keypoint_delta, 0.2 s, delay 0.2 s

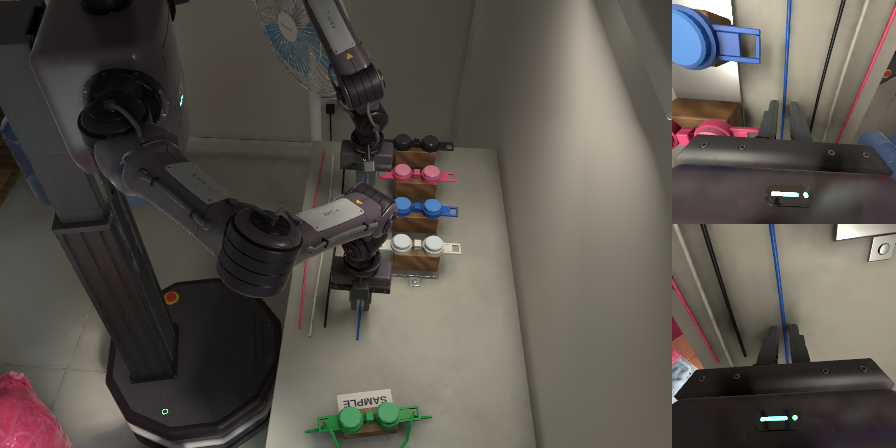R 43 1031 679, 0 100 0, 99 0 -10, 14. L 61 1005 978, 0 100 0, -100 0 9, 14. Base. Camera 1057, 0 76 65, 100 1 0

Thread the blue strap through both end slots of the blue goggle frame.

R503510519499501500499501500 L500500500 B500500500
